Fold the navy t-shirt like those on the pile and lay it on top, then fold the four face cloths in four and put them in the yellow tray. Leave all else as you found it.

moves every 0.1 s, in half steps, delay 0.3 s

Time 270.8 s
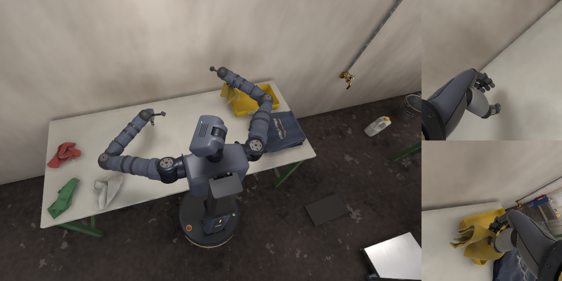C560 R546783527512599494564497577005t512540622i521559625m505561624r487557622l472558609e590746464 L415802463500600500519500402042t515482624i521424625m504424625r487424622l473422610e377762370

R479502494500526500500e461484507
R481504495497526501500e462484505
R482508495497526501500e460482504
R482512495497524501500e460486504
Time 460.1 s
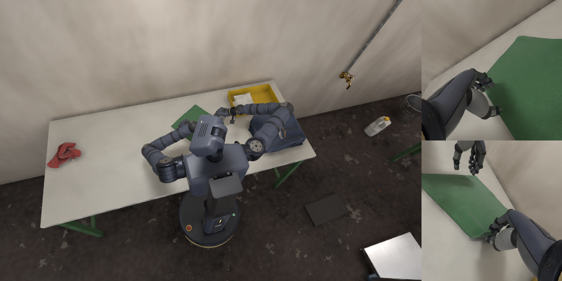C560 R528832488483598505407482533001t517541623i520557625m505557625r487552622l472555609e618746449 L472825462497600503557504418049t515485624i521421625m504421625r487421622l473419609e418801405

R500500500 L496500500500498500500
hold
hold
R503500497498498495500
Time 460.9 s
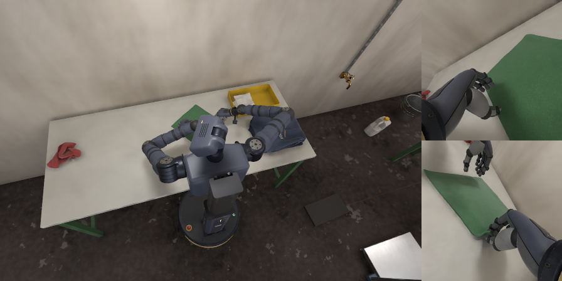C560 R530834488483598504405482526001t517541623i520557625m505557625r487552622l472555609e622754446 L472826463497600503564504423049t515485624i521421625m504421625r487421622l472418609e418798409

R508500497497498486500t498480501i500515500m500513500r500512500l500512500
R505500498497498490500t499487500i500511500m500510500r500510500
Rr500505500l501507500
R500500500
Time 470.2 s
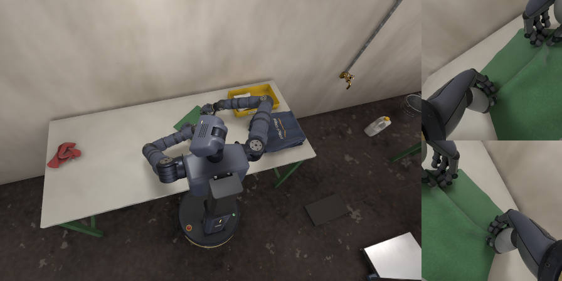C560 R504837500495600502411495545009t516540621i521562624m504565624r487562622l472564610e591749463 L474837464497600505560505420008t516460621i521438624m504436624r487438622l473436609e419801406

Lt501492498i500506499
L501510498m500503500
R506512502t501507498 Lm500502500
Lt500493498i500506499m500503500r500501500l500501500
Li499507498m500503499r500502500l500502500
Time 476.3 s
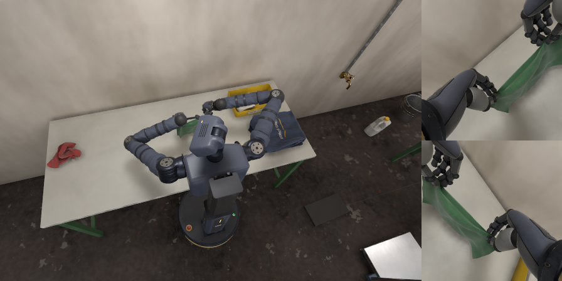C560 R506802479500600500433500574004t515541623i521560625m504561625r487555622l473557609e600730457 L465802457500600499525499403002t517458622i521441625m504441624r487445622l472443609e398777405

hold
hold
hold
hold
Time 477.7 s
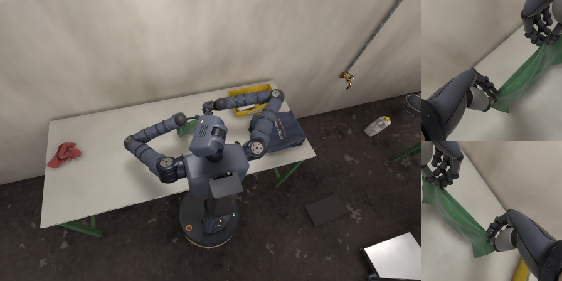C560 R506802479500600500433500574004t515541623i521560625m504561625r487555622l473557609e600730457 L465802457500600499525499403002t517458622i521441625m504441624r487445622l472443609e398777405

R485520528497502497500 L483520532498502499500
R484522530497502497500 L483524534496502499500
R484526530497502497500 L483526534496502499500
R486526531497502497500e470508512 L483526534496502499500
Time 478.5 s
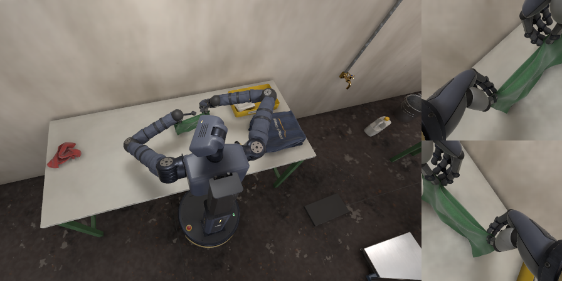C560 R500810489504600496435506576004t515541623i521559625m504561625r487555622l473557609e590733462 L459810469501600495522495403002t517458622i521441625m504441624r487445622l472443609e398779403

R486530531495500496500 L487530529494500500500
R487532529495500496500 L487532529496500500500
R485532528495500496500t502512495 L485534528496500499500
R485532528495500496500 L485534528494500498500
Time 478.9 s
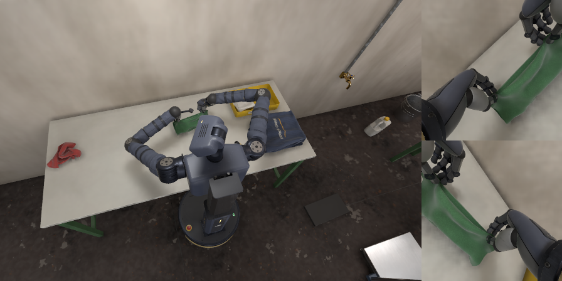C560 R497817496507599492436511576004t514541623i521559625m504560625r487555622l473557609e583736465 L455817476503599490521489403002t517458622i521441625m504441624r487445622l472443609e399780404

R485532528497500497500 L485532528494500498500
R487534527497500497500 L487532527494500500500
R488532525497500497500 L488532525496500500500
R489528524496500499500 L490528522496500499500
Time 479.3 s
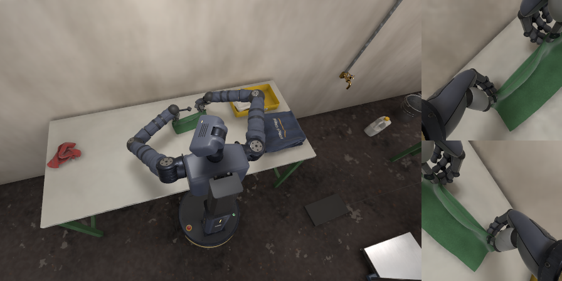C560 R494824502511599488436516575004t514541623i521559625m504560625r487555622l473557609e576742466 L452824482504599485521485403002t517458622i521441625m504441624r487445622l472443609e401782405

R492522516498500499500e476512502 L492522516
R494516511499500497500e480506501 L494514511498500499500e504496506
L498508506
hold
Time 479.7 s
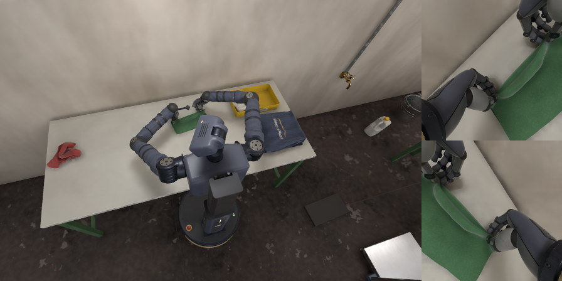C560 R491831508513598485437520575004t514541623i521559625m504560625r487555622l473557609e569748467 L449831487504598481520480404002t517458622i521441625m504441624r487445622l472443609e404784407

R502500501
hold
hold
R499500502501500503500t502511496i500493498m500496499 L497498501504500501500t500491497i500507498
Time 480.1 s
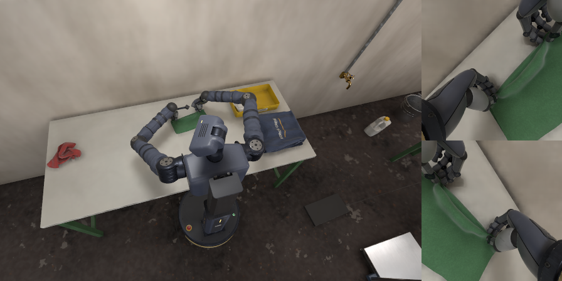C560 R490833509514598484437521575004t514541623i521559625m504560625r487555622l473557609e566749467 L449833489505598480520479404002t517458622i521441625m504441624r487445622l472443609e405783408

R499498504505500504500t502509497i500494498m500497499 L499498504506500502500t500492497
R497498503505500504500t501505498i500496499m500498499r500502500l500502500 L500498504506500502500t499496499i500504499m500501500r500498500l500498500
R497498503505500504500t501497500i500501500m500501500r500506500l500506500 L500498504506500500500t498505501i500499500m500498501r500494500l500494500
R497498503505500504500t500487501i500507500m500507500r501508499l499511500 L498498506506500500500t498514502i500493501m500492501r501492499l499489500
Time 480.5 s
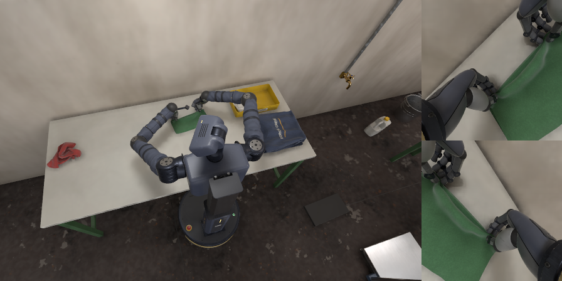C560 R490833510513598485437520575004t515540623i521559625m504560625r487555622l473557609e567749467 L448833489504598482520481404002t517458622i521441625m504441624r487445622l472443609e405783408

R496498505505500504500t500490501i500505500m500503500r500507500l500507500 L498498506506498502500t498512502i500496501m500496501r500493500l500493500
R496498505504500506500t500485501i500511500m500509500r500512500l500511500 L500498506506498502500t499515501i500490500m500490500r500489500l500490500
R497498503504500506500t500494501i500504501m500503501r500506500l500504500 L500500504506500502500t500505500i500498500m500498500r500496500l501497500
R497498503505500504500t500490500i500510500m500510500r500511500l500510500 L500498504506502500500t500510500i500490500m500491500r500490500l500490500
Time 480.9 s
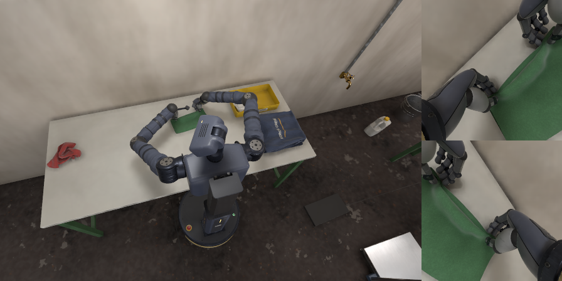C560 R489833511510599489436515575015t515533624i521562625m504564625r488561621l472565610e568749467 L448833491503599486521486403014t515466624i521437625m504436625r488439621l472435609e405784407

R497498503505502504500m500507500 L499498504506500500500t500507500m500493500r500492500l500492500
Lr500493500
R499500502502500501500 L499500502502500501500
hold
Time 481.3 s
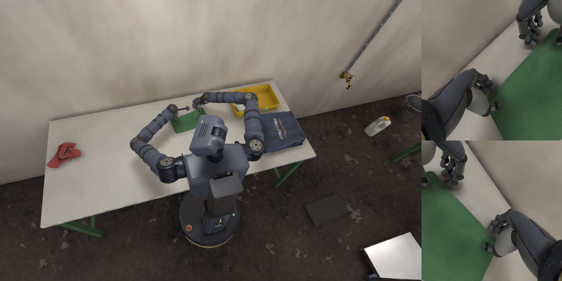C560 R488832512506599492436510576035t515522624i521572625m504572625r488572622l472574610e568749467 L448832492502600490521490403033t515477624i521429626m504429625r488429622l472426609e404784407

hold
R503482499502496501500t500499500m500501500l500501500 L495482496502498501500t500501500
R503462497501492503500t500498500i500502500m500502500r500502500l500502500 L489460494506498502500i500499500m500499500r500499500l500499500
R505446498503488503500 L481442493509496504500t500501500
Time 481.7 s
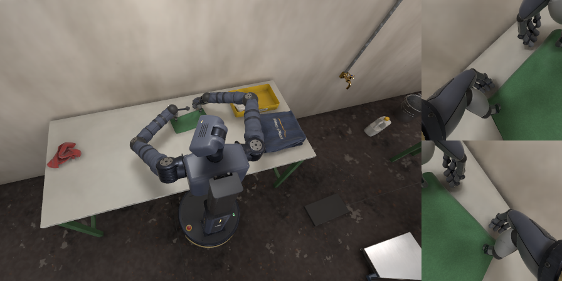C560 R488832512505600493436509576042t515519624i521575625m504575625r487576622l472577610e569749467 L448832493502600492521492403042t515481624i521425626m504425625r488424622l472422609e404784407

R507444494503482503500t500497500i500502500m500502500r500502500l500502500e525470497 L473436487512494502500
R503458493503476503500 L460440483510490502500
R498478489503472503500t500497500i500502500m500502500r500502500l500503500 L445448477507484503500
R493490485501470503500 L430454471506482502500e460474464
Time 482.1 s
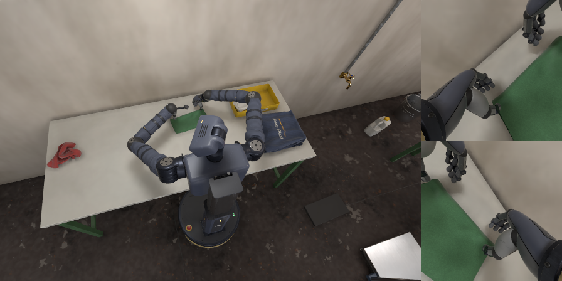C560 R489824512504600496431506572045t515517624i521577625m504577625r487578622l472579610e572746467 L445823491500600497524497403043t515482624i521424626m504424625r488423621l472421609e401782405

R492494482500468504500t501498500i500502500m500502500r500503500 L419460465504482501500t500501500i500499500r500499500e456472453
R489494479502468505500r500502500 L411466460504482501500e456476442
R488496476502470505500t500498500i500502500m500502500r500502500l500502500 L407470456504482501500e458476437
R488496476501470503500 L404476453503482503500
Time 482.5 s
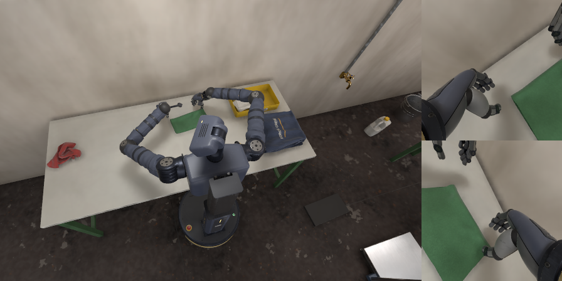C560 R488819509502600498417503555050t514514624i521579625m504579625r487579622l472582610e577744467 L432812486499600503535503406043t515482624i521424626m504424625r488423621l472421609e393777398

R487498478501470503500i499502500m500502500r500502500 L404480453505482504500
R486500480501470503500t500499500r500501500 L408486454503480503500
R488500481501472503500t500499500r500501500l500501500 L412490456503478503500
R490502481499474502500 L414492457503478503500
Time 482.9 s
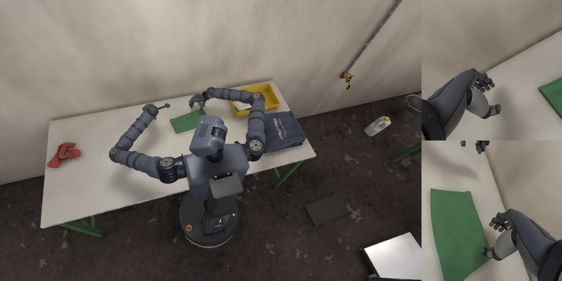C560 R485818504500600500406500534053t515512624i521581625m504581625r487582622l472584610e579748466 L411806476496600506548507412044t515483624i521423626m504424625r487423621l472421609e384772384

R489504483499474502500t500499500i500501500m500501500r500501500 L415494455503478503500
R487506482499474502500 L415494453505478504500
R487508482500476500500t500499500m500501500r500501500l501501500 L414496450504478506500
R487508482500476500500e482510502 L414496450502478505500
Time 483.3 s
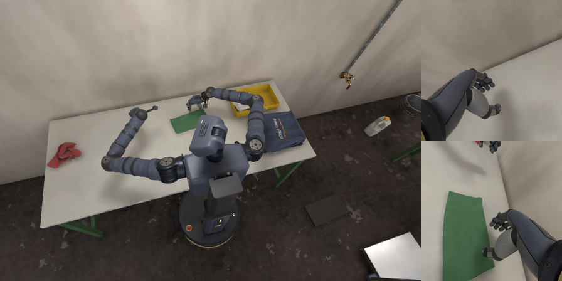C560 R483818500498600500401498513055t515512624i521582625m504582625r487583622l472585610e578753467 L391804467493599508561511421044t515483624i521423626m504424625r487423621l472421609e379768370

R487508482500476500500t500499500i500501500m500501500r500501500 L416496451503478503500e493468446
R489508485499476502500 L417496449505478504500
R489510485499476502500t500499500i500501500m500501500r500501500 L415496448505478504500
R490512488500476500500 L417498449503476503500
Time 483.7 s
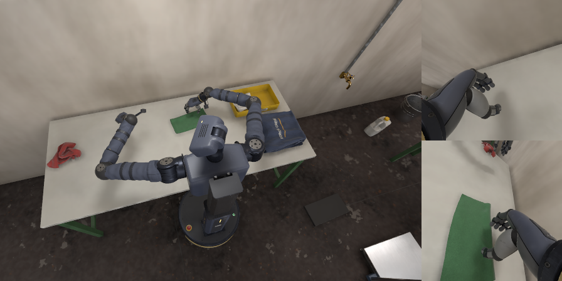C560 R480820496498600500400498494057t515511624i521582625m504583625r487583622l473586610e575757467 L372803456488599509573515433045t515483624i521423626m504424625r487423621l472421609e376764357

R491510490500476500500 L417498449502476505500
R491512490500480500500 L417500449502480505500
R493510491500484500500 L417502449503482503500
R495512492500488500500 L417508449501480503500
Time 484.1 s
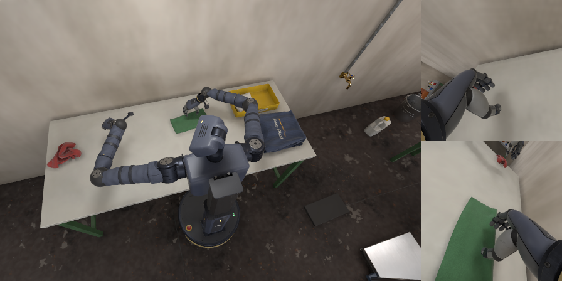C560 R477822493497600499403497476059t515510624i521583625m504584625r487584622l473586610e571760467 L353802444484598510583519447045t515483624i521423626m504424625r487423621l472421609e376757346

R496514494500490500500 L419512450500480504500
R493516495500492500500 L420516451500482504500
R493516495500492500500 L420518451500484504500
R497516497500492500500 L426520453500484504500
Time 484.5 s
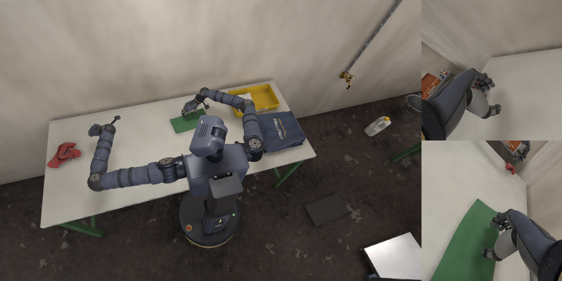C560 R476825491497600499406497465059t515510624i521583625m504584625r487584622l473586610e567764466 L334803433480598509589522461045t515483624i521423626m504424625r487423621l472421609e376753339

R497514497500492500500 L435518458503486503500
R499510497500494500500 L450516468501488503500
R499508497 L464512476501492503500
L483506487
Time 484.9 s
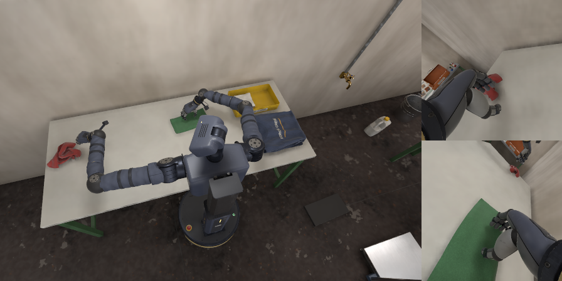C560 R475829490497600498409497459059t515510624i521583625m504584625r487584622l473586610e564766466 L317807423476597507593525472045t515483624i521423626m504424625r487423621l472421609e377752336

L495500496
R502500501
hold
hold
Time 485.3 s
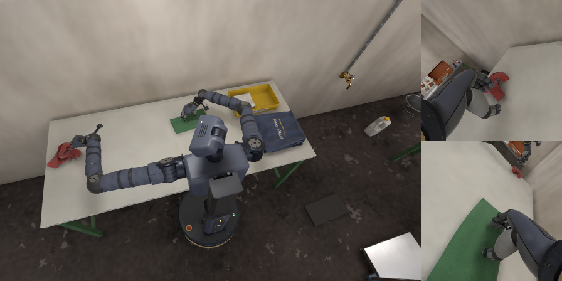C560 R474830490497600498410497457059t515510624i521583625m504584625r487584622l473586610e563767466 L311810418475597506594526477045t515483624i521423626m504424625r487423621l472421609e377752336

hold
R501508498500498500500
R501516498
R501520496
R500518496
R499512497502500501500
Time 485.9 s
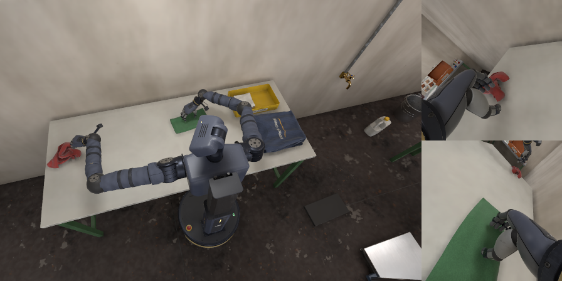C560 R475831490497600498410497457059t515510624i521583625m504584625r487584622l473586610e563768466 L311809418475597506594526477045t515483624i521423626m504424625r487423621l472421609e377752336

hold
hold
hold
R502502501
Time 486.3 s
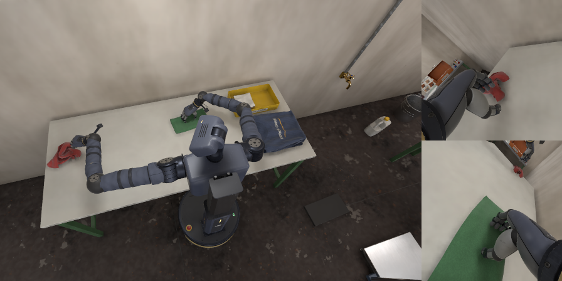C560 R474834490497600499410497456059t515510624i521583625m504584625r487584622l473586610e562770465 L311810418475597506594526477045t515483624i521423626m504424625r487423621l472421609e377752336

R502504501
R500506500
R500508500
R500508500
R501508498
